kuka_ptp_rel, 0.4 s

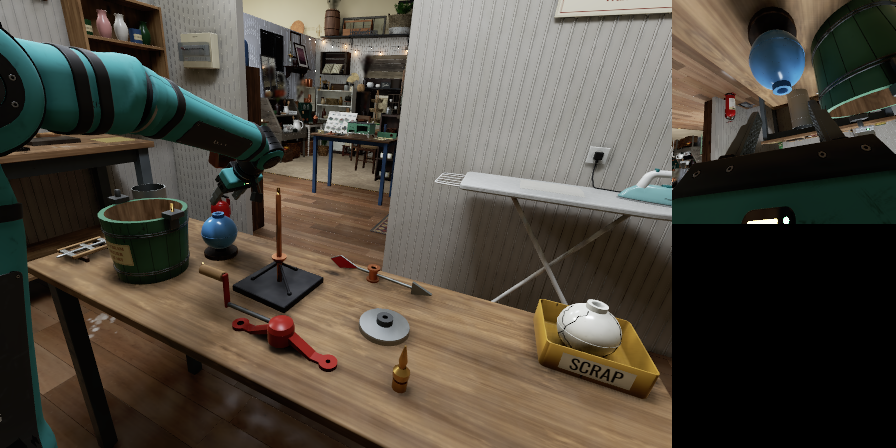R joints -32 4 103 47 66 -91, 554 480 191, -18 68 -71, -97 -26 0, 65. Camera 206 -389 471, 62 69 -36, 76 -65 5

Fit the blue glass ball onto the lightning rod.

PTP_REL {A1 0.11, A2 -0.04, A3 0.38, A4 0.10, A5 -0.14, A6 -0.34}
